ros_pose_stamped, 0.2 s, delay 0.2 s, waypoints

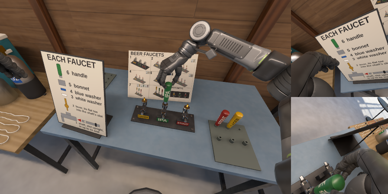R 482 -186 261, -1 -1 -100, -11 99 -1, 23, tips 14 28 124, 24 67 125, 5 66 124, -10 41 61, -21 39 56. L 342 270 423, 0 0 -100, -100 0 0, 96, tips 15 12 123, 21 -106 124, 4 -106 125, -13 -107 122, -28 -104 102. Base. Head -9 45. Camera 73 -13 620, 69 -11 -71, -16 -99 0
right_pose: {position: {x: 0.4816, y: -0.1857, z: 0.2611}, orientation: {x: 0.053, y: -0.999, z: 0.005, w: 0.003}}
right_gripper: {position: 0.0233}
right_thumb: {thumb_x: 0.0136, thumb_y: 0.0285, thumb_z: 0.1237}
right_index: {index_x: 0.0245, index_y: 0.0670, index_z: 0.1249}
right_middle: {middle_x: 0.0052, middle_y: 0.0664, middle_z: 0.1239}
right_ring: {ring_x: -0.0098, ring_y: 0.0407, ring_z: 0.0613}
right_little: {little_x: -0.0214, little_y: 0.0394, little_z: 0.0560}
left_pose: {position: {x: 0.3415, y: 0.2696, z: 0.4234}, orientation: {x: 0.707, y: -0.707, z: 0.001, w: 0.001}}
left_gripper: {position: 0.0960}
left_thumb: {thumb_x: 0.0151, thumb_y: 0.0120, thumb_z: 0.1231}
left_index: {index_x: 0.0211, index_y: -0.1057, index_z: 0.1242}
left_middle: {middle_x: 0.0040, middle_y: -0.1062, middle_z: 0.1253}
left_ring: {ring_x: -0.0125, ring_y: -0.1069, ring_z: 0.1215}
left_little: {little_x: -0.0281, little_y: -0.1044, little_z: 0.1022}
base: {forward: 0.0000, left: 0.0000, turn_left: 0.000}
head: {pan: -0.163, tilt: 0.794}

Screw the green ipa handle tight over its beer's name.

right_pose: {position: {x: 0.4812, y: -0.1855, z: 0.2606}, orientation: {x: -0.359, y: -0.933, z: 0.003, w: 0.001}}
right_gripper: {position: 0.0087}
right_thumb: {thumb_x: 0.0174, thumb_y: 0.0433, thumb_z: 0.1198}
right_index: {index_x: 0.0222, index_y: 0.0591, index_z: 0.1230}
right_middle: {middle_x: 0.0061, middle_y: 0.0615, middle_z: 0.1230}
right_ring: {ring_x: -0.0098, ring_y: 0.0417, ring_z: 0.0569}
right_little: {little_x: -0.0210, little_y: 0.0402, little_z: 0.0528}
left_pose: {position: {x: 0.3413, y: 0.2693, z: 0.4234}, orientation: {x: 0.707, y: -0.707, z: 0.000, w: 0.001}}
base: {forward: 0.0001, left: 0.0002, turn_left: 0.001}
head: {pan: -0.174, tilt: 0.793}
